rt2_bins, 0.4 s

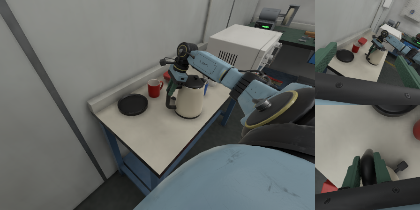R 436 -541 158, 18 27 -95, 84 -54 0, 24. L 375 49 490, 34 -93 -11, -92 -36 17, 110. Camera 78 -61 606, 50 -55 -67, -74 -68 0

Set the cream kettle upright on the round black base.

0 106 138 128 129 127 179 107 128 128 128 128 128 128 0
